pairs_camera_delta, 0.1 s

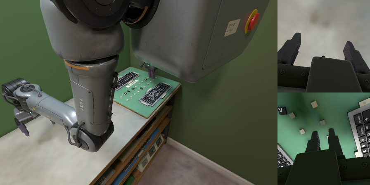R 106 -130 1123, 11 77 63, 65 43 -63, 22. L -454 156 642, 0 81 58, 76 -38 53, 94. Base. Camera 606, 0 -81 -58

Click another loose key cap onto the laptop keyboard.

R: position x=+1 y=-30 z=+43 rotation rx=+1.8 ry=+2.5 rz=+0.7 | L: position x=+0 y=+0 z=+0 | base forward=+0 left=+0 turn_left=+0.0
